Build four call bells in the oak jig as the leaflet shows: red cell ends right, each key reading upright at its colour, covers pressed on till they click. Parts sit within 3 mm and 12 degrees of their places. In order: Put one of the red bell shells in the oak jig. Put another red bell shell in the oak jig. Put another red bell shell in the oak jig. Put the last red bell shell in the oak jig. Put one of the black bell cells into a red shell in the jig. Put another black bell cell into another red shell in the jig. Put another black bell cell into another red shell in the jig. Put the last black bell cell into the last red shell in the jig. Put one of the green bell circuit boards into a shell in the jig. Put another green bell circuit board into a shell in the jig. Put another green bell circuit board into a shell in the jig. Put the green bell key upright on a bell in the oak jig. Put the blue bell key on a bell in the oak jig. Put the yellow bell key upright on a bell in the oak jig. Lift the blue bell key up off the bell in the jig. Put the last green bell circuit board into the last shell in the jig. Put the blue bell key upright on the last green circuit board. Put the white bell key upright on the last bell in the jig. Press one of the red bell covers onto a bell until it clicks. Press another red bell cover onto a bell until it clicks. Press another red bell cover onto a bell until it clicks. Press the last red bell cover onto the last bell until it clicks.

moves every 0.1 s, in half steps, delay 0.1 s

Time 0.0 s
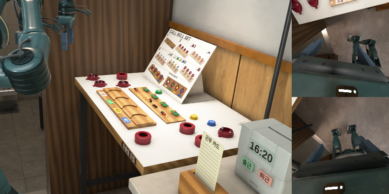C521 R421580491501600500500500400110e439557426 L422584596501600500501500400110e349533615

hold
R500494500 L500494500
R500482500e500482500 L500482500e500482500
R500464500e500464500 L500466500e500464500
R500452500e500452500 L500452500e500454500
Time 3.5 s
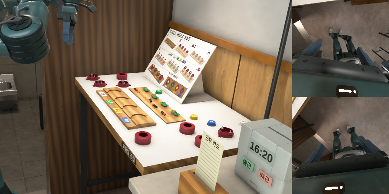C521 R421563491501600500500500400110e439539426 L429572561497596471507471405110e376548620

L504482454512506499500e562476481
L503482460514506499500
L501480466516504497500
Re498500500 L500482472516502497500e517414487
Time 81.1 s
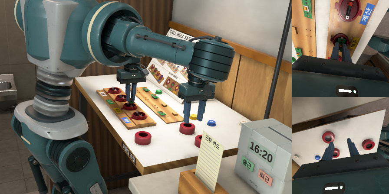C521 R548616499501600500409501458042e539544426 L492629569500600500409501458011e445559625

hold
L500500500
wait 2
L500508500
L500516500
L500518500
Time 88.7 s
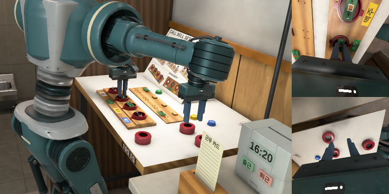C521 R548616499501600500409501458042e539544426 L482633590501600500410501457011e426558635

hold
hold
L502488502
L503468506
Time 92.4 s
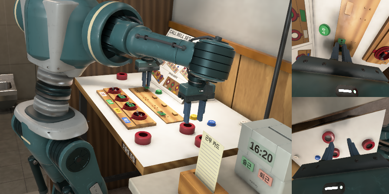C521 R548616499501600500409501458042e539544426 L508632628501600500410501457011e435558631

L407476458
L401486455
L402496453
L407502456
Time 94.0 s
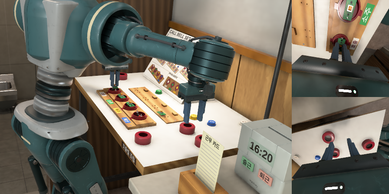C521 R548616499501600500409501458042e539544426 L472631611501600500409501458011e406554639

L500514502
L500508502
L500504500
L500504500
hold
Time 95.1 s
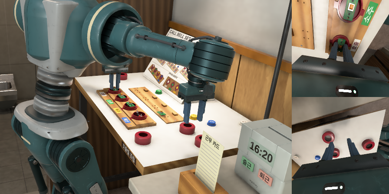C521 R548616499501600500409501458042e539544426 L472633611501600500409501458018e406555639

L502460500500498500500
L523448508500484500500
L555460517500462500500
L576480523500446500524
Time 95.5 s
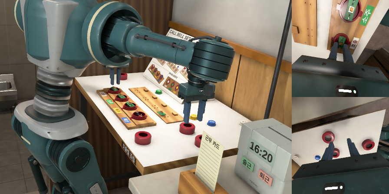C521 R548616499501600500409501458042e539544426 L474626612501600500411501454018e406552639

L586496528500440500500e571500490
L586504528500438500500
L586506528500440500500
L584506525500440500500
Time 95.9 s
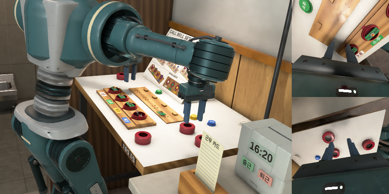C521 R548616499501600500409501458042e539544426 L489624617500600500434501424036e421553637

L586506528500440498500
L588512528500442498500
L590518528500446500500
L580526525502460500500
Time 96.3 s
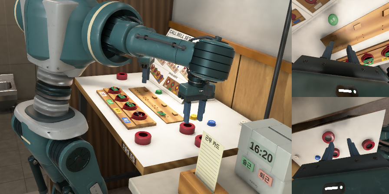C521 R548616499501600500409501458042e539544426 L510626623500600500480500402042e437556631

L564532522502478498500
L541528516502492498500
L519518508
L508508503
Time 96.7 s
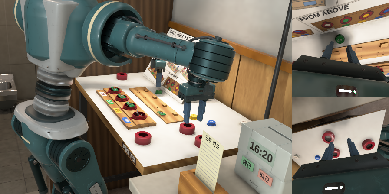C521 R548616499501600500409501458042e539544426 L524631628500600500500500400042e451561621

hold
hold
hold
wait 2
L500514502
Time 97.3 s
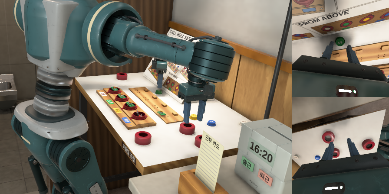C521 R548616499501600500409501458042e539544426 L525632628500600500500500400042e452561620

L500528502e505508492
L500532500
L500526500
L500520500
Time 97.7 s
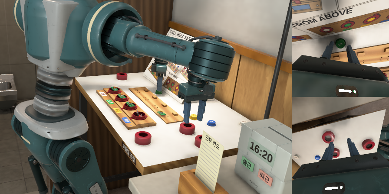C521 R548616499501600500409501458042e539544426 L525637628500600500500500400042e453563618

L500514502500498500479
L500508500
L500504500
hold
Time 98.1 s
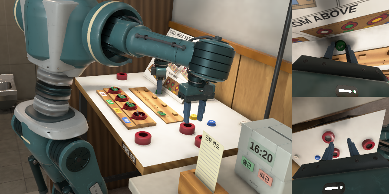C521 R548616499501600500409501458042e539544426 L525640628500600500500500400030e454565617

hold
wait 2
L498478498
L493454493
L472448475
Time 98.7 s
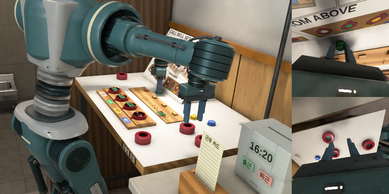C521 R548616499501600500409501458042e539544426 L525640628500600500500500400029e453564618

L450456453e444468549
L433468442e436472549
L427478435e440480539
L425484433e445486531
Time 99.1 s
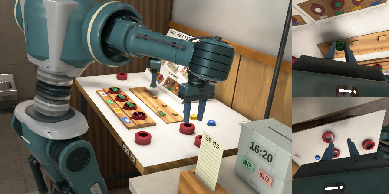C521 R548616499501600500409501458042e539544426 L516629620501600501500501400029e442558628

L425484433500498502500e450488526
L425486433e456492520
L425486433e460494517
L427494433e467496513
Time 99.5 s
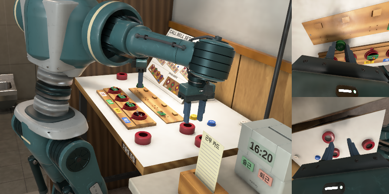C521 R548616499501600500409501458042e539544426 L499626605501600501501501400029e431555633

L431502438498498502500e473500510
L444510449
L461516466
L478514480
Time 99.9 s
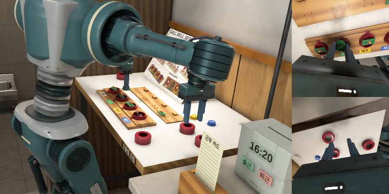C521 R548616498501600500409501458042e539544426 L485626593501600501502501400029e426555636

L491508491
hold
hold
hold
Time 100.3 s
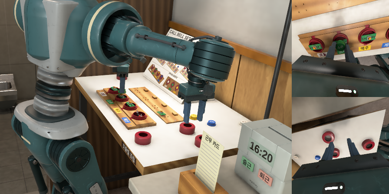C521 R548616499501600500409501458042e539544426 L482628590500600500502500400029e425557636

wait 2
L500510500
L500520500
L500518500
L502508500500500498500
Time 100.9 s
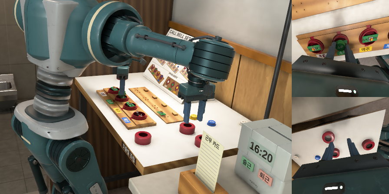C521 R548616499501600500409501458042e539544426 L482630590500600500502500400029e425558635

hold
hold
R514506523 L500502500500500500515
R528514549 L500498500500500500507
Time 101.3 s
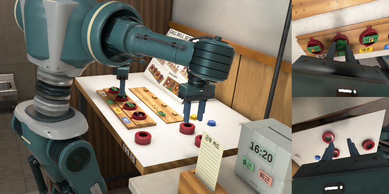C521 R548616499501600500409501458042e539544426 L482631590501600500502500400029e425558635

R542522572 L500474500
R549524585 L497446506
R552526591 L485432529
R552526591e542536590 L473432554
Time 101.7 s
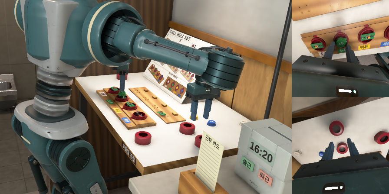C521 R557621515501600500409501458042e549553439 L482623591501600500502500400036e424556636

R550526591 L463448575
R552526591 L461468583
R551528587 L466494571e433488506
R549530585 L475510554e456492502
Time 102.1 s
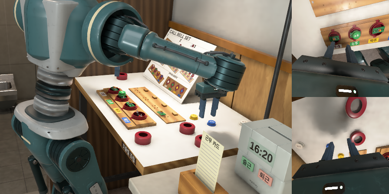C521 R569627534500600500409500458042e556561459 L474614607501600500502500400036e409549639

R542530570 L485512533e476500500
R530524549 L493506515
R518514528
R509508511
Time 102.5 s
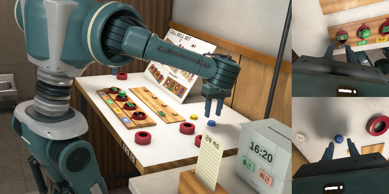C521 R576632547500600500409500458042e558566476 L471615613501600500502500400036e402548640

R504502502500500498500
hold
hold
hold
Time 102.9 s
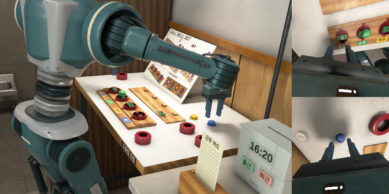C521 R577633548501600500409501458042e558566477 L471616613501600500502500400036e402548640

hold
R500516500
R500530498
R500534498
R500528500
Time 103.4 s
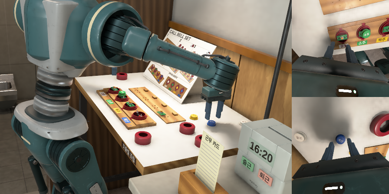C521 R577636548501600500409501458042e558567478 L471615613501600500502500400036e402548640

R498520500
R498512500500500500479
R500508500
hold
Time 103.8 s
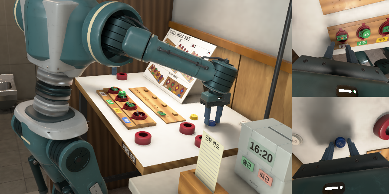C521 R577641548501600500409501458038e557569478 L471615613501600500502500400036e402548640

R500502500
hold
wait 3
R498478500500498500500
R492456499500492500500
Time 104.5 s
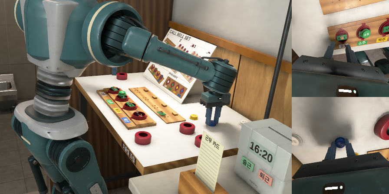C521 R577641548502600500409501458028e557569478 L471615613501600500502500400036e402548640

R470448499500470500500
R442460497500444502500
R428476496500432500500
R424486497500428500500
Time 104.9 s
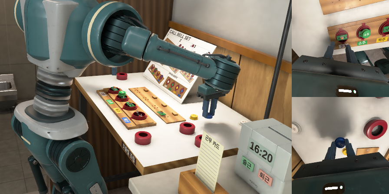C521 R570632548501600500421501439028e558566475 L471616613501600500502500400036e402548640

R424490497498428502500
R424490497498428502500
R422492497500426500500
R422490497500426500500
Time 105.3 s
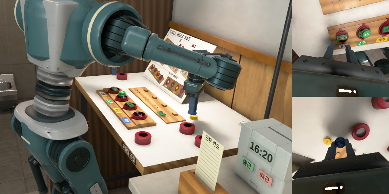C521 R554629548501600500464500407028e558565474 L471615613501600500502500400036e402548640

R424490497500428502500e503492514
R424490497498428502500
R424490497500428500500
R424492497500428500500
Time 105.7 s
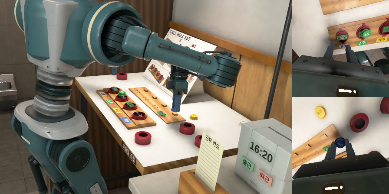C521 R537627547501600500519500402028e559564477 L471615613501600500502500400036e402548640

R424492497500428500500
R422492497500428500500
R418496497498432502500
R420504497498444502500
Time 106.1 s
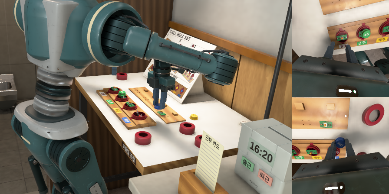C521 R520625547502600501568499426028e559565484 L471616613501600500502500400036e402548640

R430512498500464500500
R448516499500484500500
R470514499
R488508499
